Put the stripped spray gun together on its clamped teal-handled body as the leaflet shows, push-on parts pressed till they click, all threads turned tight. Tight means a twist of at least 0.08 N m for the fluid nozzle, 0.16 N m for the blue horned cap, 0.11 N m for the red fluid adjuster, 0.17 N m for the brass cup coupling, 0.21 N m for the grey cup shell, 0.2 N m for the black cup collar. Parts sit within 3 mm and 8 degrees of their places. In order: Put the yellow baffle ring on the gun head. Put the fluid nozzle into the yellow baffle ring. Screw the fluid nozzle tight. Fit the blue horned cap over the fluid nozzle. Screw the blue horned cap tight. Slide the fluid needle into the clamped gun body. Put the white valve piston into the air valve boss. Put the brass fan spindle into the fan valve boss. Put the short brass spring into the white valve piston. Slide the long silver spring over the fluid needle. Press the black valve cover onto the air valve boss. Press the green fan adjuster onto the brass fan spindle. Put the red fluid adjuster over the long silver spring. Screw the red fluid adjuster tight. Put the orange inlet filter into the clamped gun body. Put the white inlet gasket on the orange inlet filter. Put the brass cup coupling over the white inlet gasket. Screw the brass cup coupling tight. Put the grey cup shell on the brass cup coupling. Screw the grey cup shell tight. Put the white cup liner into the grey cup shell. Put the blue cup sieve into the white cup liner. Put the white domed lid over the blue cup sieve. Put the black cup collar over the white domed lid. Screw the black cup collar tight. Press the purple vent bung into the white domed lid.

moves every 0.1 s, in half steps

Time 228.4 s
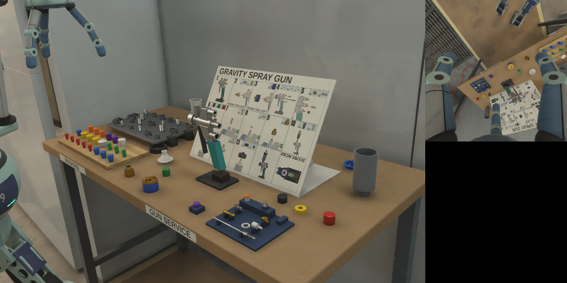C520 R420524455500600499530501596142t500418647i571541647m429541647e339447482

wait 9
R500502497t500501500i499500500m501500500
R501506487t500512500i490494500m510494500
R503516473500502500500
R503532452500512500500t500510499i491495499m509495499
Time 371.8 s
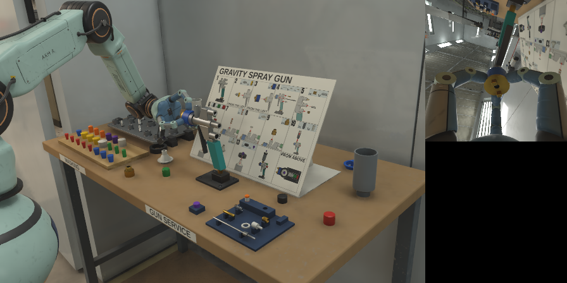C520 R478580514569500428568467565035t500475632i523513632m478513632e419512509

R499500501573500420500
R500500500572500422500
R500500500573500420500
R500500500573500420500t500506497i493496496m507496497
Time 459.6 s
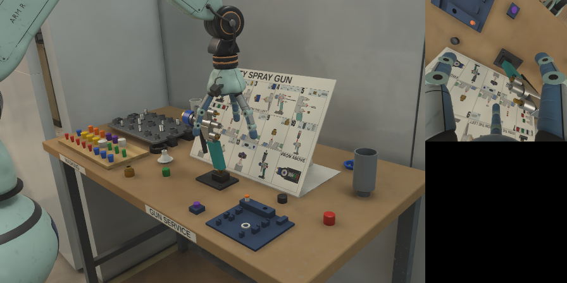C520 R504579486499600500431500572142t500419647i569540647m430540647e438469456

R481494486500524500500m510494500
R470504468500544500500t500509499i491495499m509495499
R462518453500562500500t500506500i491495500m510495500
R451526446500568500500t500505500i491495500m510494500
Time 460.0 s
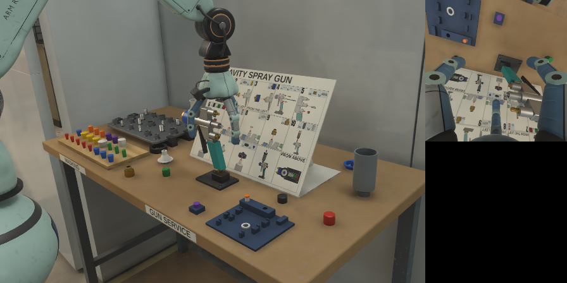C520 R498581479499600500457500590115t500434647i557533647m444533647e434465453

R449524447497562500500t500505500i490495500m511494500
R455518457497542500500t500506500i491495500m510494500
R466510472500520500500t500507500i490495500m510494500
R482504487500508500500t500508500i490494500m510494498
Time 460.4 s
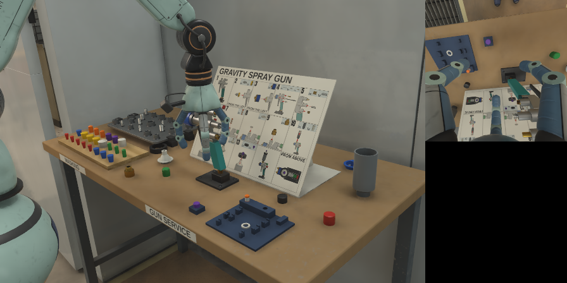C520 R488585470500600500489500599092t500441647i546527647m456526647e429461449

Rt500509500i490494496m510494494
Rt500509500i490494492m510494490
Rt500508500i489494487m511493488
Rt500511495i490494490m510494492
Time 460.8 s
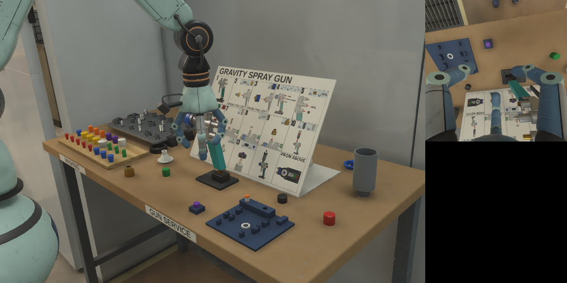C520 R487585470500600500490500599064t500452647i532518639m470517637e429461449

Rt500512491i491495494m505497496 B501497500
Rt500512489i497498498m503499499 B504491500
Rt500512491i496498499m503499500 B507484500
Rt500509494m503499499 B509478501
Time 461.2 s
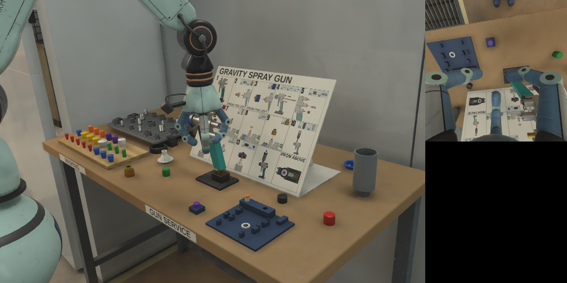C520 R491585468500600500490500599043t500468635i524514633m476514633e433461448

Rt500504500i498498499 B511474501
Rt500497503i494496497m505496497 B512470501
Rt500497501i500499500m500499500 B513467501
R501500499t500501498i501501501 B514466501
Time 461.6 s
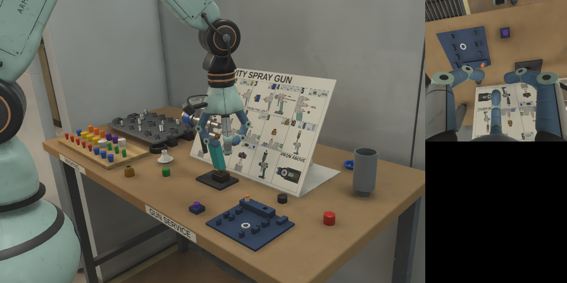C520 R503585463500600500489500599036t500469636i520511631m479512631e445461442

Rt500505497 B514467501
B513469501
B512472501
B510476500
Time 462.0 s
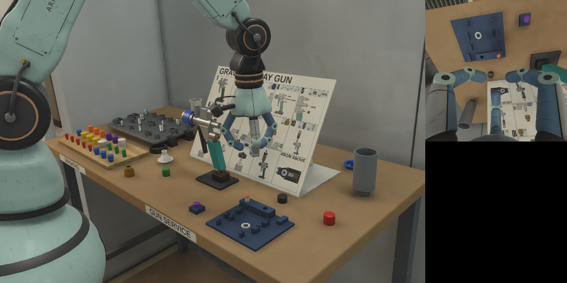C520 R517585457500600500489500599036t500474633i522513633m478513632e459461436

B507482500
B505488500
B502494500
hold
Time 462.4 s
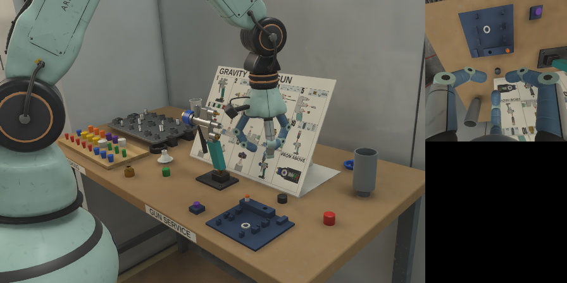C520 R523585454500600500489500599036t500474633i522513633m478513632e465461434

hold
hold
hold
hold
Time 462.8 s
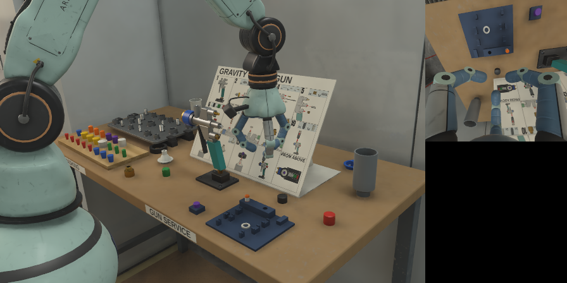C520 R523585454500600500489500599036t500474633i522513633m478513632e465461434

hold
R506514505500508500500
R515530510500522500500
R524550516500544500500
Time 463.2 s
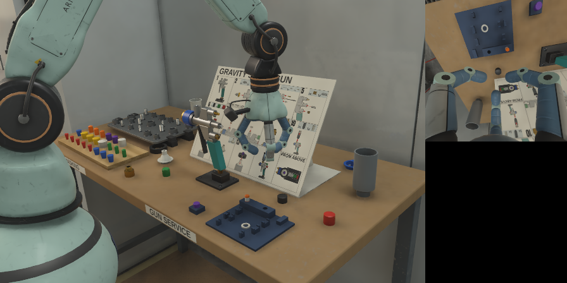C520 R524588455500600500497500600036t500474633i522513633m478513632e467463435

R530564521500566500500
R533572526500576500500
R533570532501574499500
R526556528500560497500
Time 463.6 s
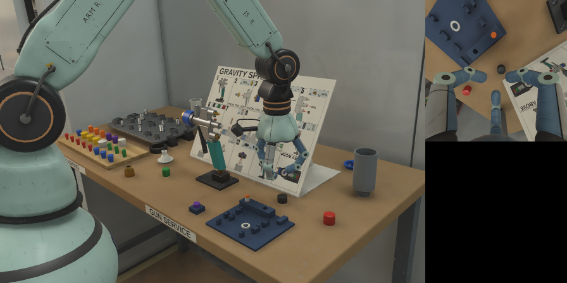C520 R531603461499600500548501588036t500474633i522513633m478513632e479474441

R516540522500542497500
R506526511501522499500
R501518501
R501510499
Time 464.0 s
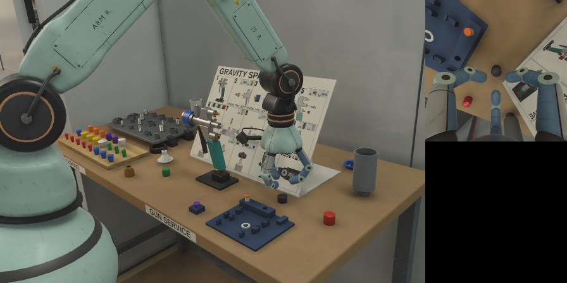C520 R533609464500600500564500577036t500474633i522513633m478513632e483479444

R500504500
hold
hold
R500500500
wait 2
R501522501
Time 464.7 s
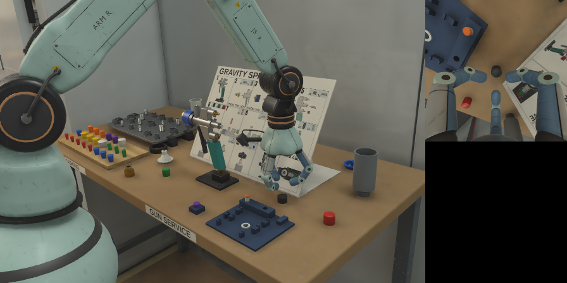C520 R533610464500600500564500577036t500474633i522513633m478513632e483479444

R504542501
R504544501
R501536501t500506500i495497500m505497500
R497520500t500501500i498499499m501500500
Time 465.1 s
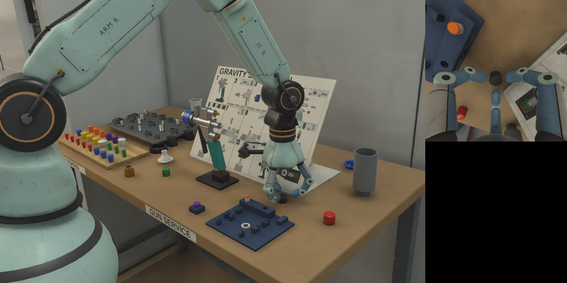C520 R534619464500600500564500577034t500475633i522513633m478512632e487485446

Rt500504498i494496496m506497497
R500500500t500503500i495497500m504498500
Rt500509500i497498501
Rt500503501i498499502m503499502
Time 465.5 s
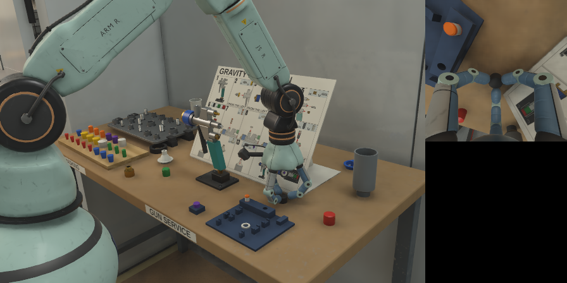C520 R534619464500600500564500577022t500481632i516509632m483510632e488485446

Ri496498500m504498500
Rt500500498i495497497m504497497
Rt500506495i491495493m509494493
Rt500510494i487493490m513492490
